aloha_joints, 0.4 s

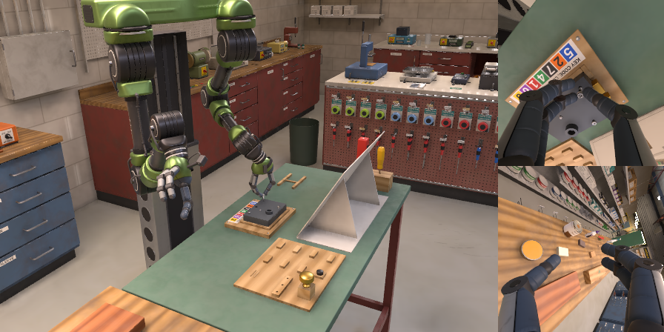R joints 15 -1 142 0 -108 41, 499 -395 1260, 69 -62 -38, 0 -52 85, 60, tips 0 -39 145, 12 38 146, -12 38 146. L joints -21 -54 131 -41 -74 -88, 156 267 947, 0 0 -100, 49 87 0, 9, tips 0 11 145, 12 -17 147, -12 -12 146. Torso joints 796. Base. Camera 1337 -963 1760, -66 65 -38, 71 71 -3
[-0.360, -0.943, 2.280, -0.720, -1.289, -1.534, 0.07, 0.000, 0.011, 0.145, 0.012, -0.017, 0.147, -0.012, -0.012, 0.146, 0.269, -0.021, 2.482, 0.007, -1.880, 0.714, 0.48, 0.000, -0.039, 0.145, 0.012, 0.038, 0.146, -0.012, 0.038, 0.146, 0.796, 0.000, 0.000, 0.000]

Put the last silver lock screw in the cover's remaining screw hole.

[-0.378, -0.935, 2.270, -0.720, -1.299, -1.519, 0.06, 0.000, 0.011, 0.145, 0.012, -0.017, 0.147, -0.012, -0.011, 0.146, 0.268, -0.021, 2.482, 0.006, -1.880, 0.715, 0.48, 0.000, -0.040, 0.145, 0.012, 0.038, 0.146, -0.012, 0.039, 0.147, 0.796, 0.000, 0.000, 0.000]
